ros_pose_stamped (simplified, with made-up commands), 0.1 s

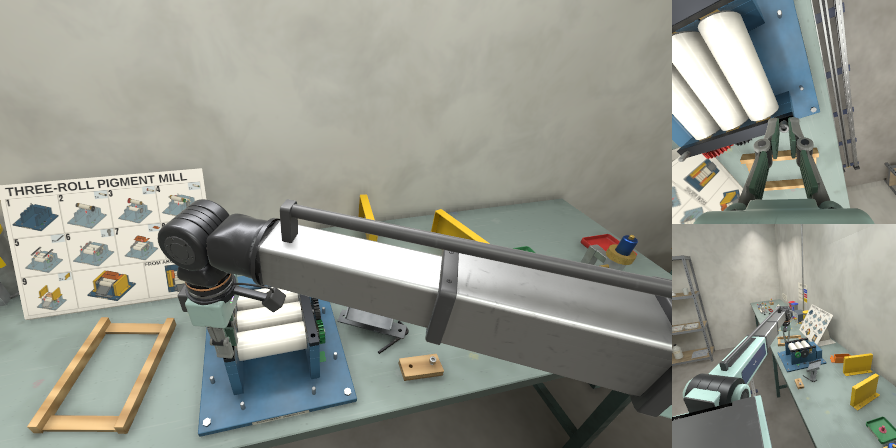R 758 -410 144, 0 0 -100, 30 96 0, 12. Base. Camera 666 -21 648, -19 -79 -58, -98 22 1
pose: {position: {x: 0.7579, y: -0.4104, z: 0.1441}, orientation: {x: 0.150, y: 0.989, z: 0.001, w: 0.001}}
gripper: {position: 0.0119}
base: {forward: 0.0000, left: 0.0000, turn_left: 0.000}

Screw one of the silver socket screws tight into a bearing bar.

pose: {position: {x: 0.7579, y: -0.4104, z: 0.1431}, orientation: {x: -0.050, y: 0.999, z: 0.001, w: 0.001}}
gripper: {position: 0.0269}
base: {forward: 0.0001, left: 0.0000, turn_left: 0.000}
